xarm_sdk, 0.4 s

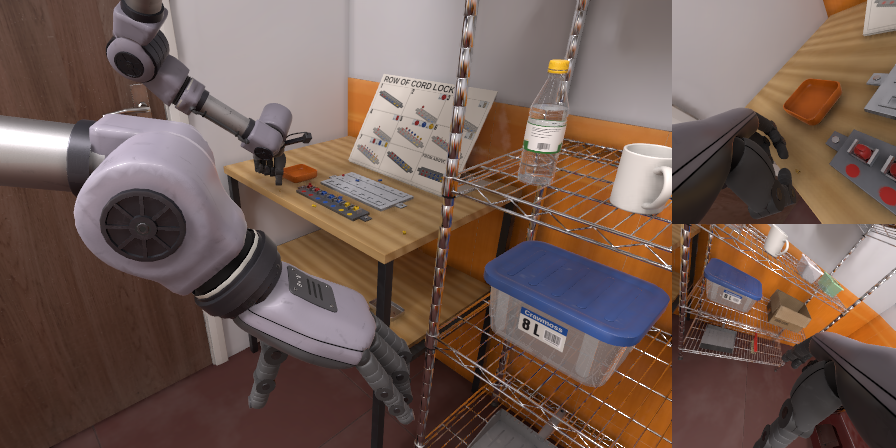R 167 -270 969, 0 0 -100, 100 0 0, 96, tips 15 -12 123, 26 105 124, 5 106 125, -16 106 122, -40 102 103. L 161 589 827, 0 0 -100, 17 -99 0, 4, tips 15 -33 108, 22 -60 110, 5 -43 74, -11 -40 66, -27 -38 59. Base. Camera 131 -546 1273, 15 88 -45, 98 -17 -1
right.set_servo_cartesian([166.8, -270.3, 969.2, -180.0, 0.0, 90.0])
right.set_gripper_position(850)
right.move_thumb(15.0, -12.1, 123.1)
right.move_index(25.9, 105.4, 124.4)
right.move_middle(5.0, 106.4, 125.3)
right.move_ring(-16.1, 106.2, 121.7)
right.move_little(-39.7, 102.0, 103.2)
left.set_servo_cartesian([160.6, 588.7, 827.0, -180.0, 0.0, 9.6])
left.set_gripper_position(32)
left.move_thumb(15.2, -33.0, 108.3)
left.move_index(22.0, -59.8, 109.6)
left.move_middle(5.0, -43.5, 73.9)
left.move_ring(-11.3, -40.3, 66.2)
left.move_little(-27.1, -37.7, 59.2)
base.move(0.0, 0.0, 0.0)

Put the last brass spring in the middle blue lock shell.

right.set_servo_cartesian([166.7, -270.6, 968.9, -180.0, 0.0, 90.0])
right.move_thumb(15.0, -12.0, 123.1)
right.move_ring(-16.1, 106.2, 121.8)
left.set_servo_cartesian([162.1, 587.6, 809.6, -180.0, -0.3, 9.7])
left.move_thumb(15.3, -32.9, 108.2)
left.move_index(21.8, -59.9, 109.6)
left.move_middle(5.0, -43.5, 74.0)
left.move_ring(-11.4, -40.3, 65.6)
base.move(-0.1, 0.2, 0.0)
